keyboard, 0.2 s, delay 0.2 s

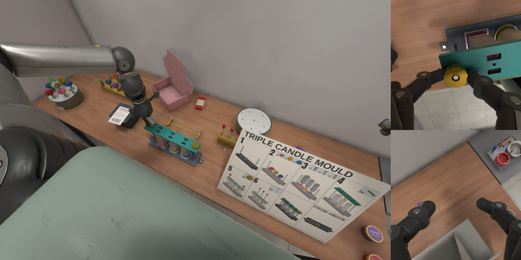R 594 398 228, 52 81 27, 52 -6 -85, 52, tips 0 -36 145, 23 103 129, 0 34 146, -23 103 129. L -216 592 434, 1 100 0, 74 -1 -68, 24, tips 0 22 144, 23 -78 144, 0 -20 146, -23 -82 144. Base. Head 29 56. Camera 1531, 0 83 55, 100 0 0

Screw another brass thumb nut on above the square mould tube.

L> z8 thumb 0 4 0 index 0 -3 -1 middle 0 -4 0 ring 0 -2 -1
